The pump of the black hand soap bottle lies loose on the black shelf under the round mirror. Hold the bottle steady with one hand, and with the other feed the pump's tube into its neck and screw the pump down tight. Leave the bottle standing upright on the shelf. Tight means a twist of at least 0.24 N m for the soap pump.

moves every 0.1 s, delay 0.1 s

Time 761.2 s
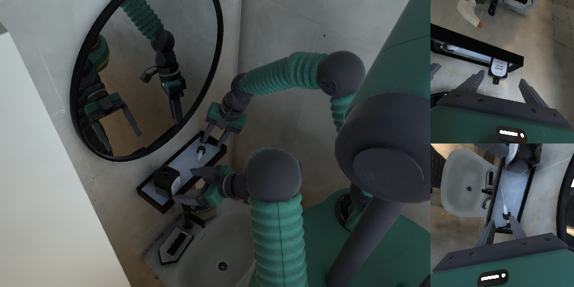C551 R500739447467594506407466517038e566627399 L480734403425554537455498411092e527629339

R493506501 L499509507506500507500
R497500498 L500502500503500504500
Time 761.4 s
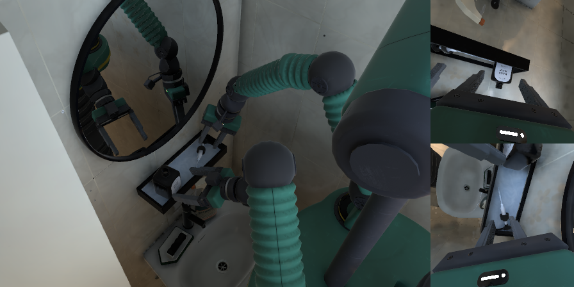C551 R497744449467594506407466517038e563630401 L479739407420545539456499410092e527637348

hold
L501498497
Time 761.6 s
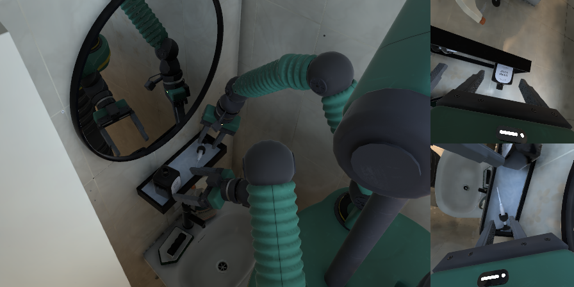C551 R496744450466594506408466517038e562630402 L479740408419542540456500410092e527639350

hold
hold
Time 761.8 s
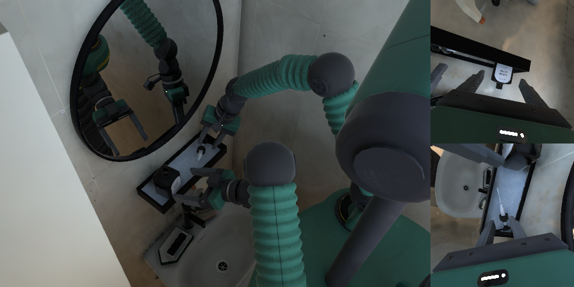C551 R496744449466594507408466517038e562630402 L479740408418542540456500410092e527639350

hold
hold
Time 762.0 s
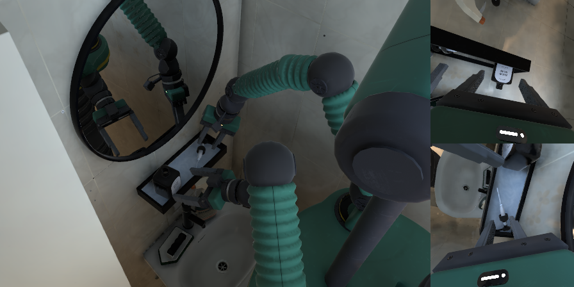C551 R496744449466594507408466517038e562630402 L479740408418542540456500410092e527639350

R501497498 L500497498
R501497497 L500497497
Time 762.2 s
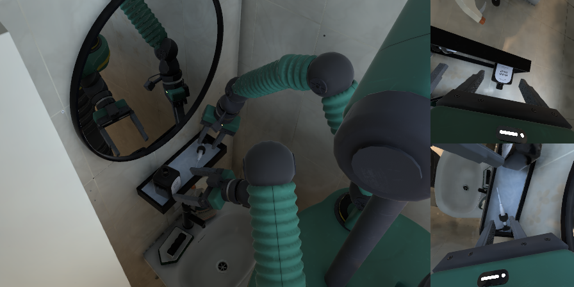C551 R496744449466594507408466517038e562630402 L479740408418542540456500410092e527639351

hold
hold
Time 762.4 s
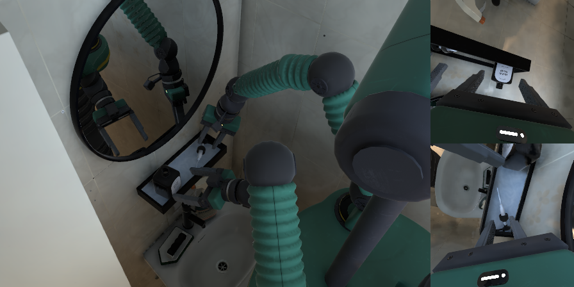C551 R496744449466594507408466517038e563630402 L479740408418542540456500410092e527639350

hold
R498502500500501500500 L496501501500501500500
R496506500 L490503503
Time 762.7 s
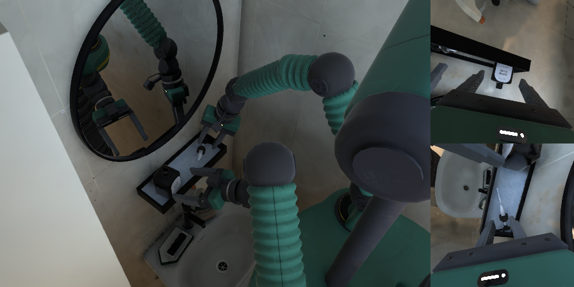C551 R496744449466594507408466517038e563630402 L479740408418542540456500410092e527639350

R492513501500501500500 L481507507500502499500
R489519502500501500500 L474511511500503499500e476511505
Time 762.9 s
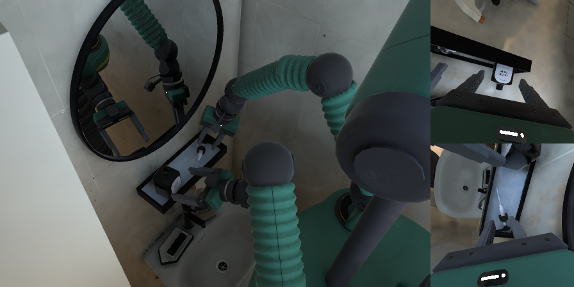C551 R495745450466594507408466518038e561631402 L477741409419542541455500411092e526640351

R490519502500501500500 L473512512500503499500e474513505
R492516501 L475510510
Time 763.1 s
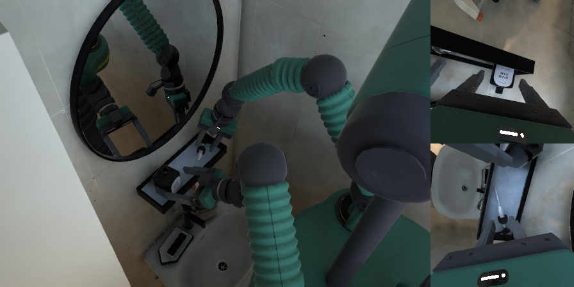C551 R493749450466594507408466519038e559634404 L472743411420542542454500411092e522642352

R496509499 L484506506501502500500
R499503498 L493503503
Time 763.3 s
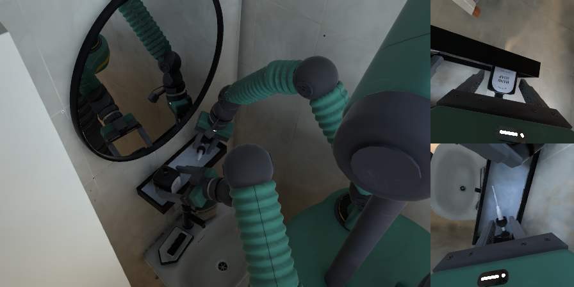C551 R491753451467594507408466519038e556636406 L468745414420543543453500412092e518645353

L499500500
L501498498500500500500
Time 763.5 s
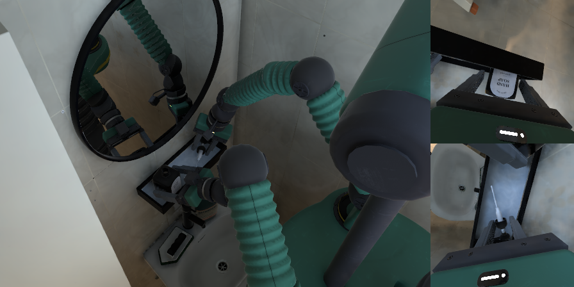C551 R490755451467594507408466519038e556637407 L464747415421543544452500412092e517646354

hold
R500499499
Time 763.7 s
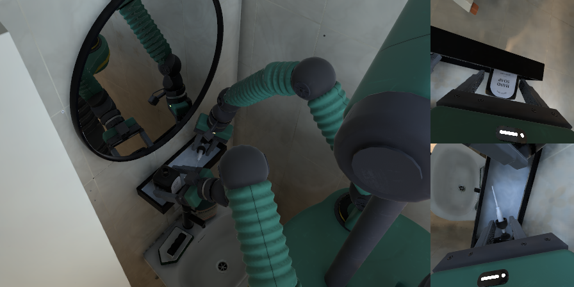C551 R491755451466594507408466519038e556637407 L464747415421542544452500413092e516646354

hold
R500499499500500500462 L499499499500500500460
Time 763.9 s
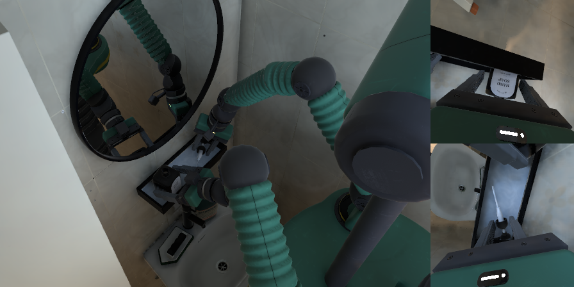C551 R491755451466594507408466519038e556637407 L464747415421542544452500413092e516646354

L500499499500500500460
L500499499500500500460
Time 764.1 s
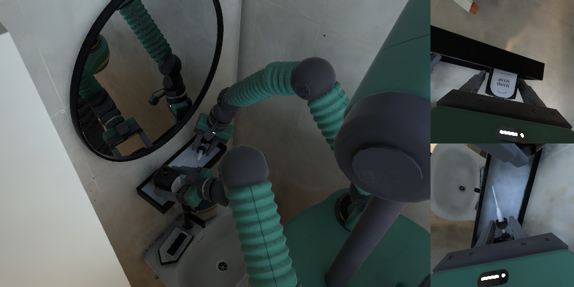C551 R491755451467594507408466519038e556637407 L464747415421542544452500413078e516646354

L500499499500500500460
L500499499500500500490
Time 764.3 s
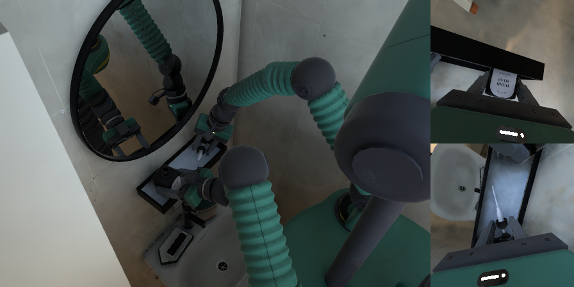C551 R491755451467594507408466519038e556637407 L464747415421542544452500413065e516646354

L500499499500500500490
R500499499 L500499499500500500490
